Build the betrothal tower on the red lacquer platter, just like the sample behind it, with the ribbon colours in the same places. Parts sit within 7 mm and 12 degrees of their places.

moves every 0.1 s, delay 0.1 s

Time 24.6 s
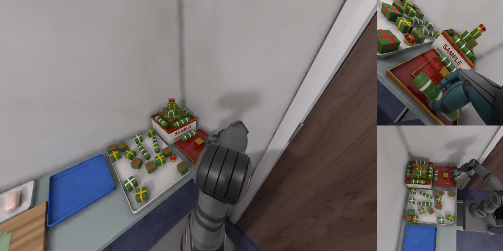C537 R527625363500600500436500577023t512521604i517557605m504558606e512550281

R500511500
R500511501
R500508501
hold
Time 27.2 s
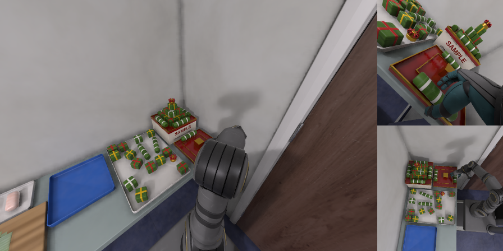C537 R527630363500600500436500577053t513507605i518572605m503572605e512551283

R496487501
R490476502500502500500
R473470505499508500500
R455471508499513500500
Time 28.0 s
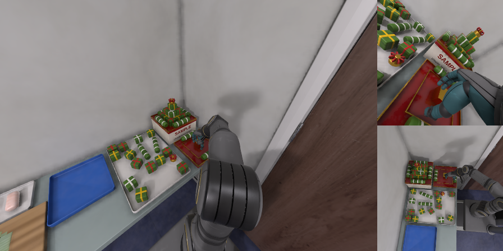C537 R507618366501600499452501588053t513506605i518572605m503572605e511550271

R430485507501520501500
R430488505501521501500
R429491503501521501500
R429495501500521501500
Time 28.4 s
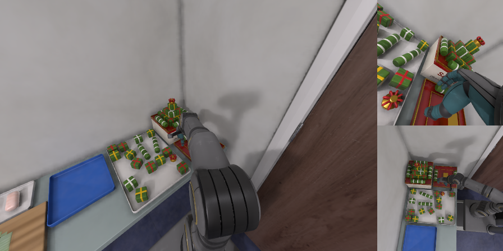C537 R481612369501600500477500597053t513506605i518572605m503572605e508550269

R429498499500521501500
R429502498501521501500
R429505496501521501500
R430508494501521501500
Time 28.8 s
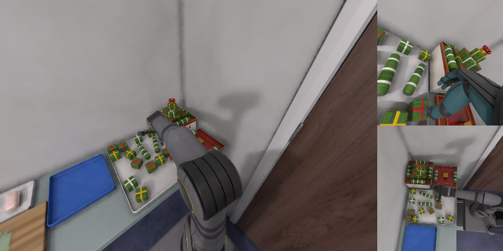C537 R461612368501600499497501600053t513506605i518572605m503572605e505550275

R431512492501520501500
R432515490501520501500
R433517489501520500500
R435518488501519500500
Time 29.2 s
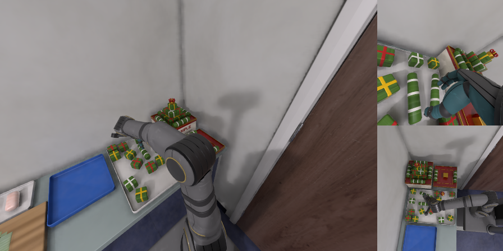C537 R435617365500600499522501597053t513506605i518572605m503572605e494555294

R443517489501517500500
R454515491501513501500
R472510494500509501500
hold
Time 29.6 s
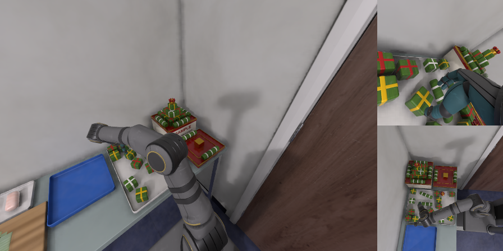C536 R422622367500600500537500593053t513506605i518572605m503572605e486563307

R496501499500501500500
hold
hold
hold
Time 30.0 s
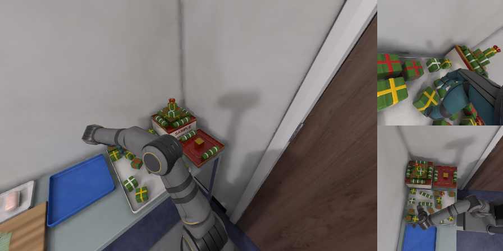C537 R417622361500600500539500592053t513506605i518572605m503572605e480564303

hold
hold
R501499501
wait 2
R501507500
R501515500
R501521500
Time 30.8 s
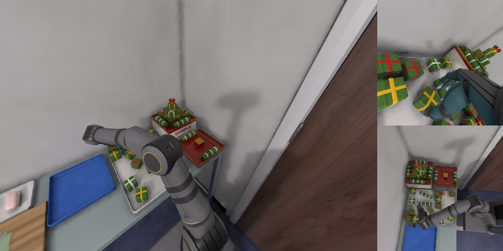C537 R418624361500600500539500592053t513506605i518572605m503572605e480564303

R501520500
R501515500
hold
hold
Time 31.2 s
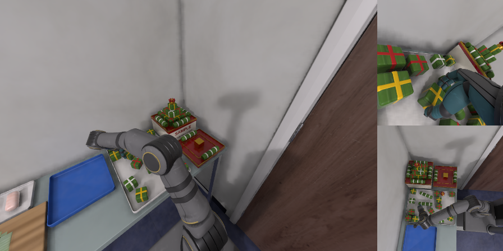C537 R418629361500600500539500592053t513506605i518572605m503572605e479565303

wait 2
Rt500503500i499497500m500497500
Rt500508500i499495500m500495500
Rt500510500i500495500m500495500
Rt500504500i500495500m500495500
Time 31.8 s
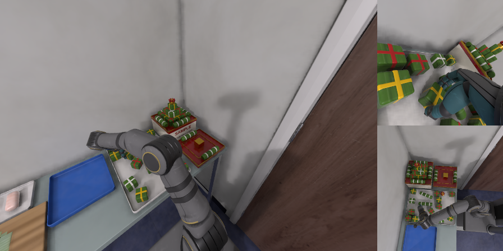C537 R418630361500600500539500592046t513511605i517569605m503569605e479565304

Rt500503500i500495500m500495500
Ri500498500m500499500
Rt500510499i500496500m500499500
Rt501516497i500492499m500497499
R500497501t501517497i500491499m500496499
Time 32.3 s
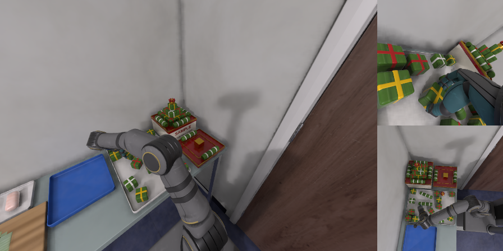C537 R418630361500600500539500592040t513514605i518566605m503567605e479565304

R500485501t501517496i500488498m500493498
R502469500m500492499
R509452500500501500500i499488498
R519443500500503500500
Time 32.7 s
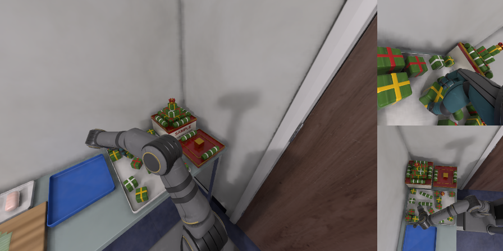C537 R421625366500600500539500592037t513516604i518565605m503566605e484564307

R538453499500505500500
R555469499500507500500
R568487500500509500500
R573496502500511500500
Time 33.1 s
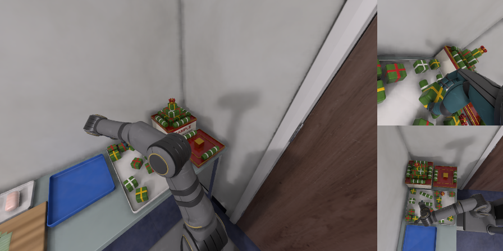C536 R430611366500600500543500590037t513516604i517565605m503565606e490559302

R575502504499511500500
R575503508499511499500
R574504512499511499500
R573504517500511499500
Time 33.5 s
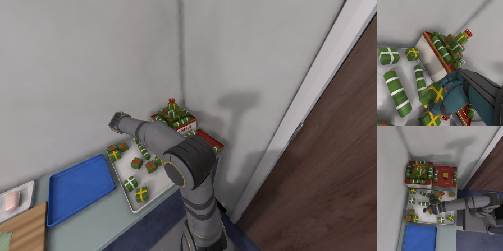C537 R452610362499600500554500584037t513516604i517565605m503565606e498552286

R571504524500512500500
R569503530500512500500
R565503536500511500500
R562503542500511499500
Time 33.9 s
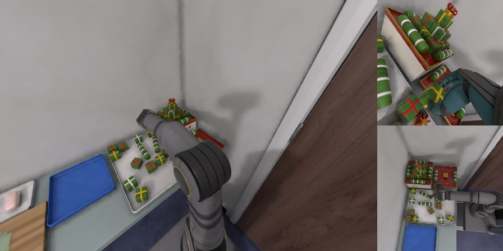C537 R475611369499600500564500577037t513516604i517565605m503565606e503551282

R559504545500511499500
R557505546500510499500
R548510540500508500500
R537514531501506500500
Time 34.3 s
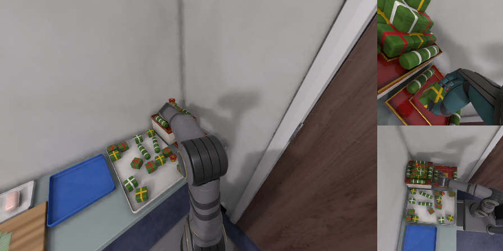C537 R498613384500600499574500567037t513516604i517565605m503565606e504553293

R522512519
R511507509
hold
hold
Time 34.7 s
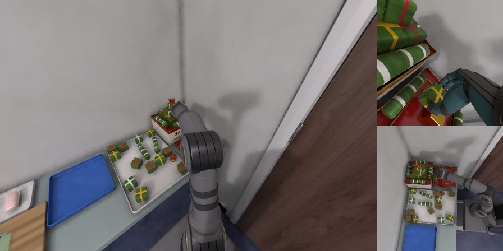C537 R505617391500600500577500564037t513516604i517565605m503565606e504554297

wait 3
R499500500
R498500500
hold
hold
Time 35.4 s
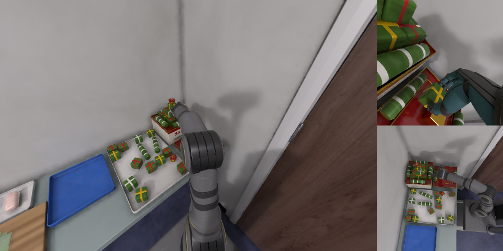C537 R505617391500600500577500564037t513516604i517565605m503565606e504554297

hold
R500509500499500499500
R499518500498500499500
R500525499
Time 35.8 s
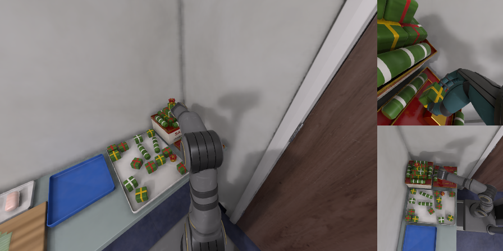C537 R505618391500600500577500564037t513516604i517565605m503565606e504554297

R500525499
R501522499
R501517499
R501510500
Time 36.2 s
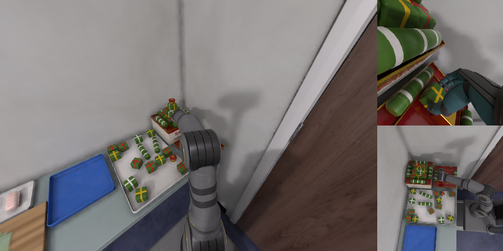C537 R505627390501600499577500564037t513516604i517565605m503565606e504555299

hold
hold
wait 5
R500501500t500508499i500495499m500497499
Rt500499500i500499500m500499500
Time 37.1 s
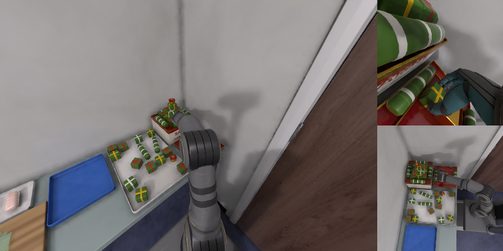C537 R505628390501600499577500564037t513515604i517565605m503565606e503556300

Ri500501500m500501500
Rt500499500i500502500m500502500
Rt500499500i500502500m500503500
Rt500498500i500503500m500503500
Rt500493500i500506500m500506500
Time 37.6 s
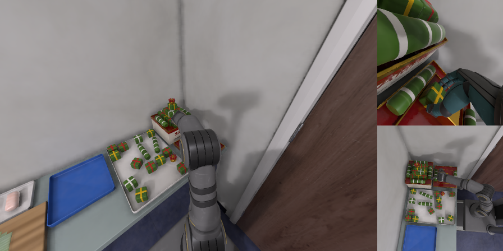C537 R505628390501600499577500564043t513512604i517568605m503568606e503556300

Rm500504500
Rt500496500i500503500
hold
R500492501
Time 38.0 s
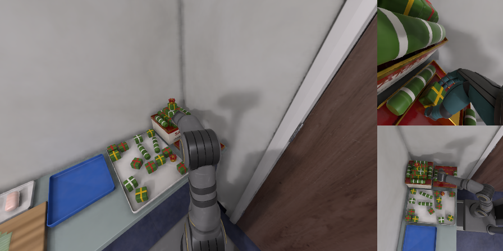C537 R505628390501600499577500564053t513507604i517572605m503572606e503556300

R500478501
R494465494
R484458483500502500500
R472465470500504500500
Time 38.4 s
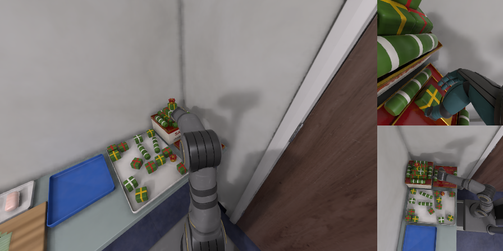C537 R504619388501600499577500564053t513507604i517572605m503572606e504554296

R462480458500507500500
R456495450500508500500
R453504446500508500500
R453507444500508500500
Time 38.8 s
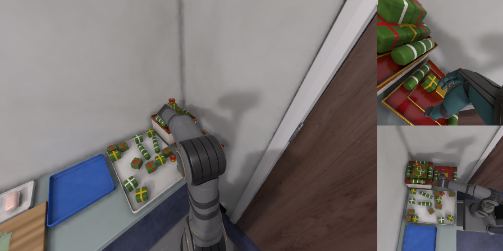C537 R490615374500600500582500557053t513507604i517572605m503572606e503551287

R454508443500508500500
R456507441499509500500
R457508440499509500500
R459508439499509500500
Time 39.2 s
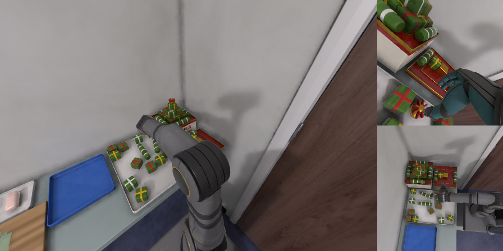C537 R475617355500600500587500549053t513507604i517572605m503572606e502550281

R460508439500508500500
R462508438500508500500
R463507437500508500500
R464507436499508500500
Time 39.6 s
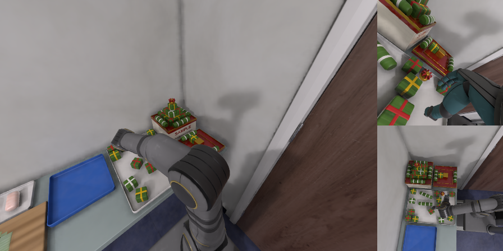C537 R462620334500600501591500541053t513507604i517572605m503572606e501550278

R466507435499509500500
R469507440499508500500
R474506448499507500500
R482505462499505500500
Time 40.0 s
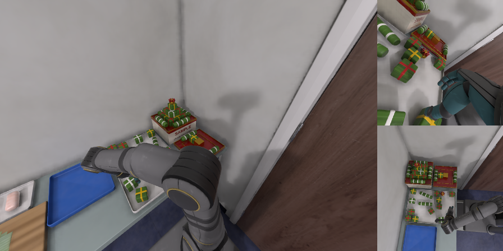C537 R453621316500600501594500534053t513507604i517572605m503572606e499551278

R490503478
hold
hold
hold
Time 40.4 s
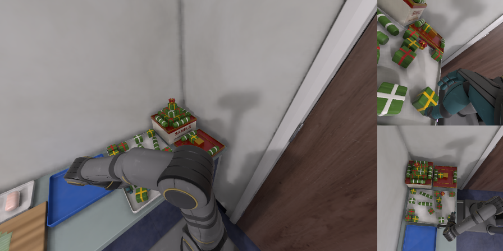C537 R449622309500600500595500531053t513507604i517572605m503572606e497551279

hold
R500508501
R500515501
R500521501
R500520501
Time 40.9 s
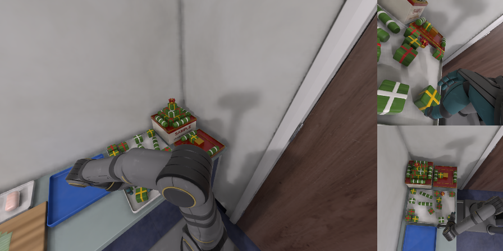C537 R449625309500600500595500531053t513507604i517572605m503572606e496551279

R500515501
hold
hold
hold
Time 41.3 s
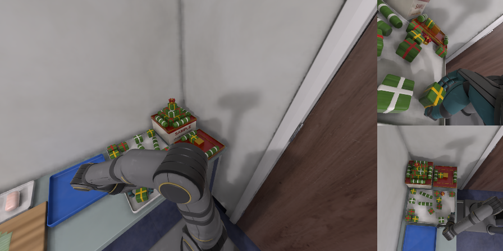C537 R449630309500600500595500531053t513507604i517572605m503572606e494552281

hold
Rt500506500i500494500m501495500
Ri500490500
Ri500495500m500495500
Rt500504500i500495500m500495500
Rt500502500i500499500m500499500
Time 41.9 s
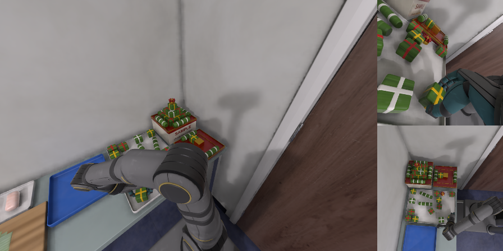C537 R449630309500600500595500531043t513511604i517566605m503567606e494552281

Rt500508499i500494499m500498499
Rt501514498i500491499m500496499
Rt501516497i500489498
R506496505500499500500t501517497i500488498m500494499
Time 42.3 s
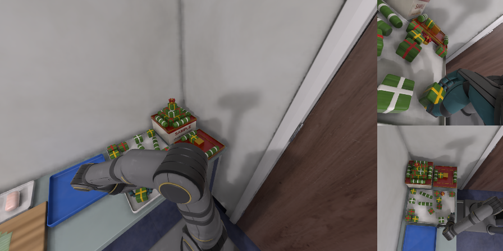C537 R449630309500600500595500531038t513514604i518564605m503565605e494552281

R516491514500498500500i500488498m500493499
R528484525500496500500
R539479536500494500500
R546476542500493500500
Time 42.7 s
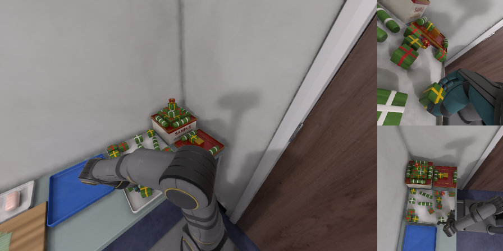C537 R456626315500600500594500534037t512514604i518563605m503564605e500550276

R551475545500492500500e525498468
R552475546500492500500
R554476547501492500500
R554479548501492499500
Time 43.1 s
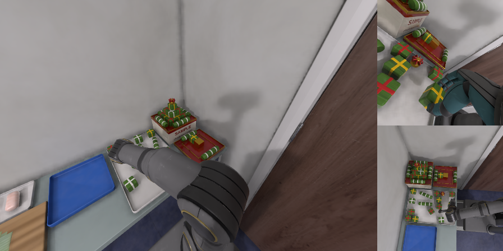C537 R473618330499600499591501543037t512514604i518563605m503564605e507550267

R554482549501491499500
R554485549501491499500
R555489549500491499500t502517497
R556493550500491500500
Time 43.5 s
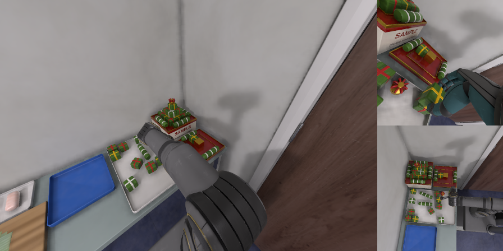C537 R491613346500600499586500551037t513514604i518563605m503564605e509550264

R556498550501491500500
R556501550501491500500
R556504550501491499500
R550507546501492499500
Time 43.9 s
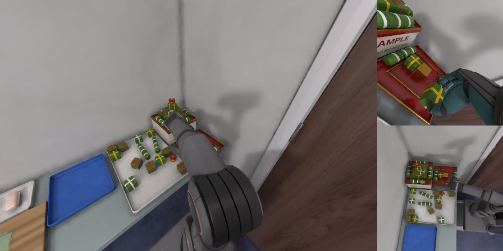C537 R509613362499600499580501560037t513514604i518563605m503564605e509550270

R541513538
R528514526501496500500
R516511515
R506505507501499500500
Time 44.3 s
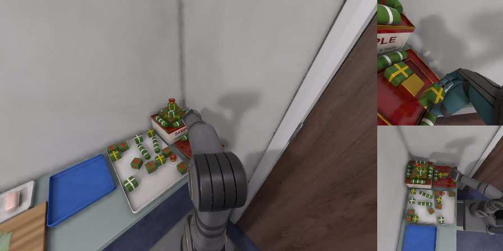C537 R520616371500600499577501564037t513514604i518563605m503564605e508550276

hold
R500500501
hold
R500501501
R500509501
